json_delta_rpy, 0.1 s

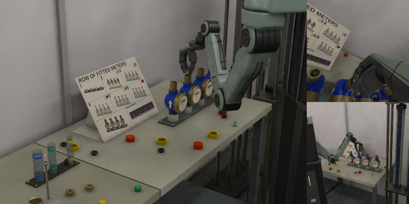R 188 -589 224, 0 -4 -100, 42 -91 4, 10, tips 20 40 148, 31 68 150, 8 70 150, -14 52 67. Base. Camera 752 1593 941, -17 -92 -37, -98 18 0

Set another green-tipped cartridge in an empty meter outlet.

{"arm": {"position": {"x": 0.4, "y": 0.5, "z": 0.0}, "rotation": {"roll": -0.6, "pitch": 0.3, "yaw": 0.0}, "grip": 0.00}}
